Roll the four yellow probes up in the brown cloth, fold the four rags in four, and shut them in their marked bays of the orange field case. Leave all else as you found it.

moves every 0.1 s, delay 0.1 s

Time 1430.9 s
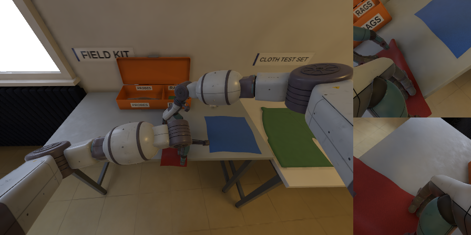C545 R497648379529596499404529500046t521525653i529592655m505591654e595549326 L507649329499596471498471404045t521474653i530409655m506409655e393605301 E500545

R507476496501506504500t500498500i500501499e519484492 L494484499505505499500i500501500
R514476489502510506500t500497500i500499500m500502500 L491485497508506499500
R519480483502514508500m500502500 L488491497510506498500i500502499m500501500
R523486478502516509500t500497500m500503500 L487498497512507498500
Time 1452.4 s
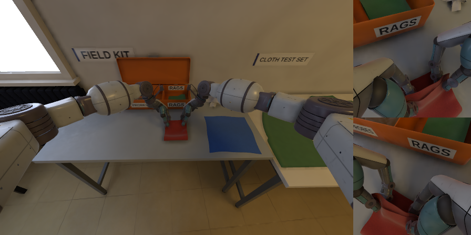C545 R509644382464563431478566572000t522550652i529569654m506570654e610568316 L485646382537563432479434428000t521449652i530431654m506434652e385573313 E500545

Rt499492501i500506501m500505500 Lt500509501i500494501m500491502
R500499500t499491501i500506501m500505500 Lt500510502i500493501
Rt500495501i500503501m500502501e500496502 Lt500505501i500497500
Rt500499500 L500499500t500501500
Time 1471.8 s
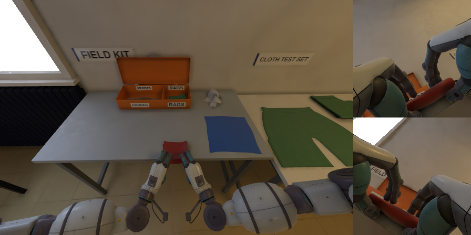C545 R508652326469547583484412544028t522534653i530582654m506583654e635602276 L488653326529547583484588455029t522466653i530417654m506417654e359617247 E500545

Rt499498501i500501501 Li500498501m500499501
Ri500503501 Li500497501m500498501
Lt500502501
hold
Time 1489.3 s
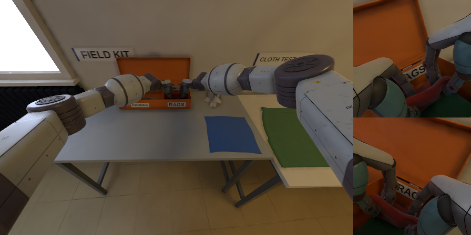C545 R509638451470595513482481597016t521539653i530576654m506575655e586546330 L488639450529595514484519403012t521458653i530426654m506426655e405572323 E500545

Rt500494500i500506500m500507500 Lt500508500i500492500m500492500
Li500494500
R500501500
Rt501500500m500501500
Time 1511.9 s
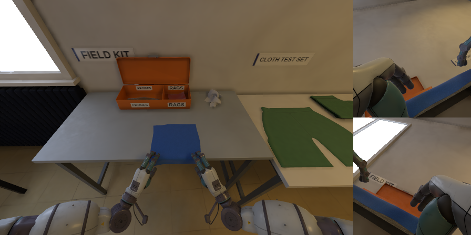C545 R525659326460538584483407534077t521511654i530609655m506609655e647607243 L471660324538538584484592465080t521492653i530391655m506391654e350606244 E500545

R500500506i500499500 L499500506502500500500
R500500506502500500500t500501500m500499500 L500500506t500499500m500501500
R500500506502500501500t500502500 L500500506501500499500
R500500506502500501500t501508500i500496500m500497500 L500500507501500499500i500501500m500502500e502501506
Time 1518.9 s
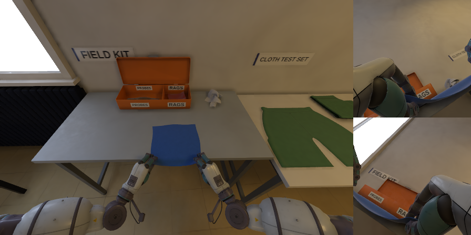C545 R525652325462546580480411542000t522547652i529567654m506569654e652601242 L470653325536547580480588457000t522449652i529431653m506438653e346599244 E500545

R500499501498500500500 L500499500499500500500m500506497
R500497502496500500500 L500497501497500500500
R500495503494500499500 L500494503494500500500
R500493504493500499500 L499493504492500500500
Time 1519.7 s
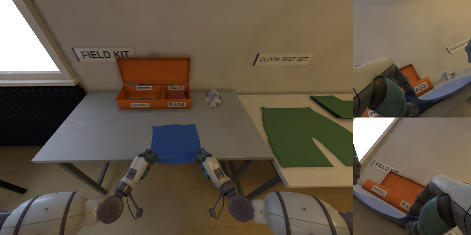C545 R526649328463560571479420556000t522547652i529567654m506568654e654596243 L470649327536560571480580443000t522449652i530431654m506438654e343594244 E500545

R499489508488500500500 L500490508488500501500t502481492i500512495m500506497
R499489509488500500500 L500489508488500501500t502480492i499513495m501506497
R500488511488500500500 L500488509488500500500
R500489511488500500500 L499489510488500500500
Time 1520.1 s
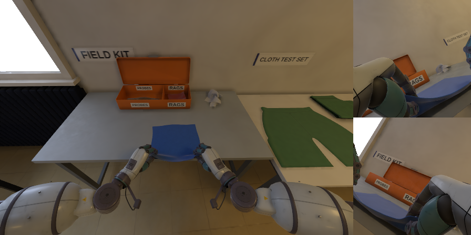C545 R525645331463571560479431569000t521547652i529567654m506568654e656591246 L470646330536572560480569430000t522449652i530431654m506439653e341588247 E500545

R500488511488500500500 L499490510488500500500
R500489511488500500500e503482516 L499490510488501500500
R500489512488500499500 L499490510488500500500
R500490512488500499500 L499490511488500500500
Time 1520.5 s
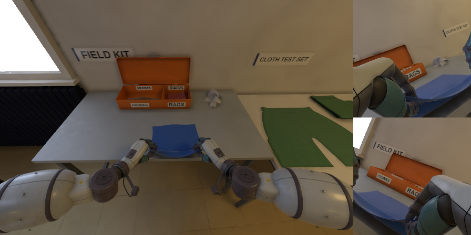C545 R525641335463580547479444580000t521547652i529567654m506568654e657585251 L469642334536580547480556420000t522449652i529431654m506439653e339582250 E500545

R500490513488500500500 L499491512488500500500e499482515
R500492513488500500500 L499492512488500500500
R500493515488500500500 L500493512488500500500
R500494515488500500500 L500495513488500500500
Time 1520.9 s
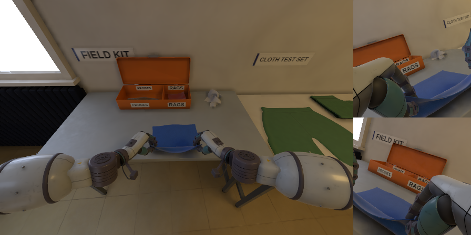C545 R525638339463587533478458588000t521547652i529567654m506568654e657579257 L469639338536587533480542411000t522449652i529431654m506439653e339576256 E500545

R500493516488500500500 L499495515488500500500
R500494516488500500500 L499495515488500500500
R499495517488500500500 L499495514488501500500
R499496517488500500500 L499496514488501500500
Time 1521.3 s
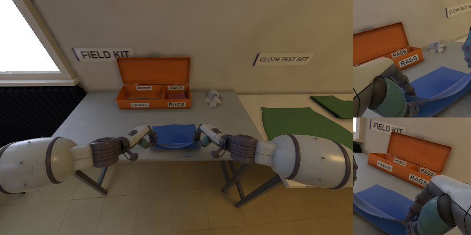C545 R525636345463591517478473594000t521547652i529567654m506568654e656573264 L469637343537591518480527406000t522449652i529431654m506439653e340570262 E500545

R500495517488500500500 L499496515488500500500
R501496517488500499500e493482521 L499496515487500501500e506483521
R500497516488500499500 L499497515487500501500e507483521
R500498517488500500500 L499498515488500500500e507485519
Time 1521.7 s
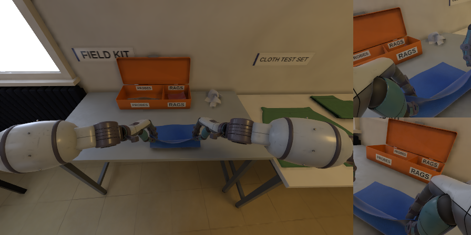C545 R525635351464593502478490597000t521547652i529567654m506568654e654567273 L469636349537593502480510403000t522449652i529431654m506439653e342565269 E500545

R500500517488500500500 L499501514488500500500
R500500517488500500500 L499500515488500500500
R500501517488501499500 L500501515488500500500
R500502517488501499500 L499502515488500500500
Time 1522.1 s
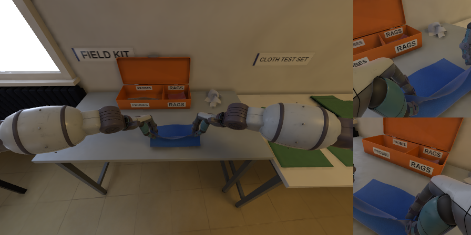C545 R524635357463592485478507597000t521547652i529566654m506568654e650562280 L468636354537592486480493402000t522449652i529431654m506439653e345560276 E500545

R500503517488500500500 L499503515488500500500
R500503517488500500500 L499503515488500500500
R500503517489500500500 L499503515488500500500
R499503516489500500500 L499503515488500501500
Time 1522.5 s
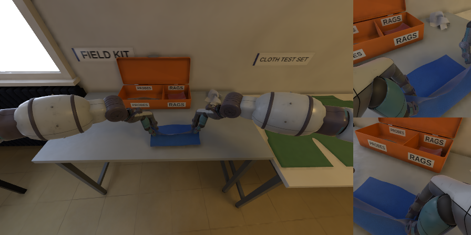C545 R524636363463588470478523595000t521547652i529566654m506568654e645560288 L468637359537588471480477405000t522449652i529431654m506439653e349558284 E500545

R500504516488500500500 L499504514488500501500
R500505516488500499500e484498519 L500505514489500500500e514498518
R500506516489500499500 L499506514489500500500
R500507515489500499500 L499506514488500500500
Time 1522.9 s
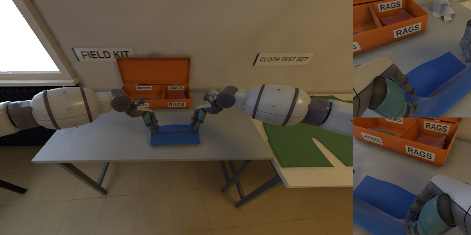C545 R524637369464582455478539589000t521547652i529566654m506568654e639560295 L468638364537582456480461410000t522449652i529431654m506439653e354557291 E500545

R500509514488501500500 L499508513488500500500
R500509514488501500500 L500509513489500500500
R500510515488500499500 L500510513489500500500
R500511515489500499500 L500510513489500500500
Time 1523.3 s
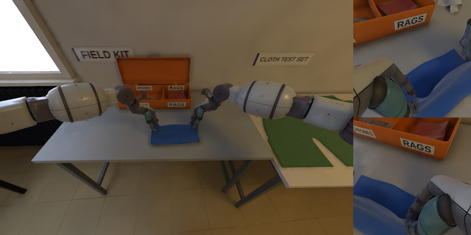C545 R524640374463573442478554582000t521547652i529566654m506568654e631562302 L468641369538573443480447418000t522449652i529431654m506439653e361559298 E500545

R499512514490500500500 L499511513489500500500
R500511512492500500500 L499510511491500500500
R500508509494500500500 L500508509494500500500
R500506506496500499500 L501505506496501500500
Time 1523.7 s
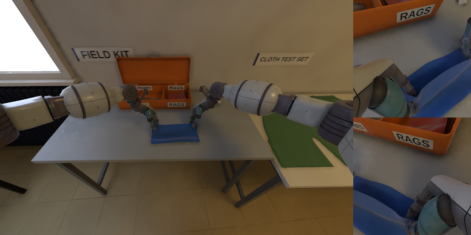C545 R524644378464564433478564573000t521547652i529566654m506568653e623566308 L467645373538564433479436426000t522448652i529431654m506439653e369563303 E500545

L500503503
hold
R501500500500500500500
Re500496501
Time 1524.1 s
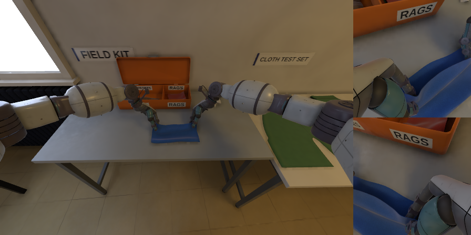C545 R524645380464563431479566572000t521547652i529566654m506568653e620567310 L468646375537562431479434428000t522448652i529431654m506439653e371565306 E500545

hold
hold
hold
hold
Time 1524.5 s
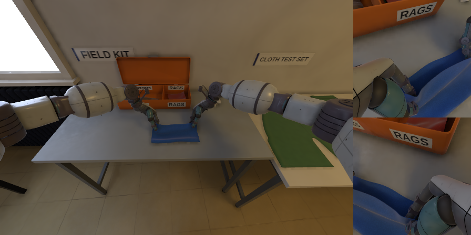C545 R524645380464563431479567571000t521547652i529566654m506568653e620566310 L467646374537563431479434428000t522448652i529431654m506439653e371564306 E500545

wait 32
R500500501 L499500501
L499500502
R500500501 L500500502
R501500501
R501500501 L500500501
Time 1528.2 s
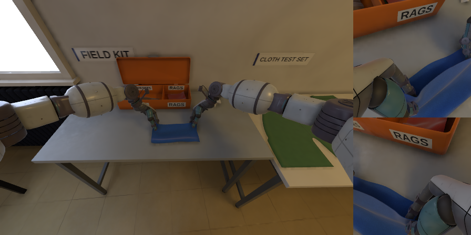C545 R524645380464563431479567571000t521547652i529566654m506568653e619566310 L467646375537563431479434428000t522448652i529431654m506439653e372565306 E500545

R500500501 L499500502
R500500501
L500500501
hold
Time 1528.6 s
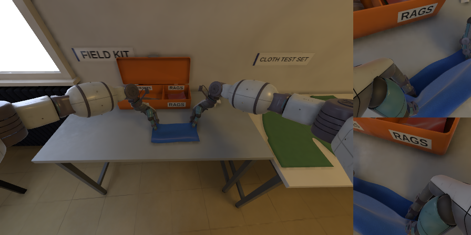C545 R524645380464563431479567571000t521547652i529566654m506568653e619566311 L467646376537563431479434428000t522448652i529431654m506439653e372565306 E500545

hold
hold
hold
Rt502518494i500489496m500495498 Lt501484494i500511496m500503498
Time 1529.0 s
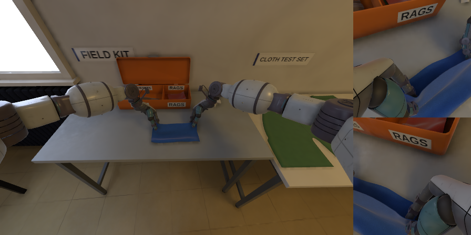C545 R524645380464563431479567571000t521547652i529566654m506568653e619566311 L467646376537563431479434428000t522448652i529431654m506439653e372565306 E500545

Rt501509497i500496498m500499499 Lt500495498i500505498m500497500
Rt501500500i500503500m500502500 Lt499504501i500500501m500491501
R500499500t500498501i500505501m500503501 Lt499507502i500498501m500490502
Rt500497501m500503501 Lt499507501m500492501
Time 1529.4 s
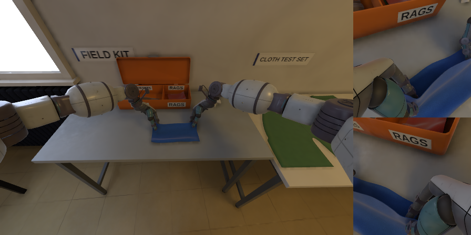C545 R524645380464563431479567571001t522547652i530568654m506569654e619566311 L467646376537563431479434428000t522451652i530430655m506433654e372565306 E500545

Ri500503501 Lt500503501i500499500m500498501
Rt500496500i500503500m500503500 L500499500t500503500i500497500m500497500
Rt500497500 Lt500503500
hold
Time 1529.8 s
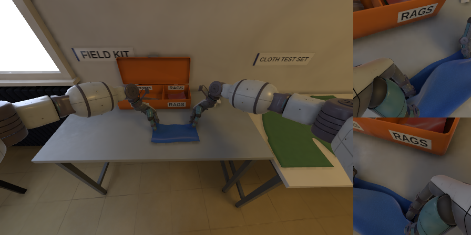C545 R524645380464563431479567571009t521543653i530573655m506573654e619566311 L467646376537563431479434428008t521456653i530428655m506427655e372565306 E500545

Lt501500500i500501500m500501500
R500499500t500497500i500503500m500503500 Lt501503500i500497500m500497500
L500499500
Lt500503500e500495501
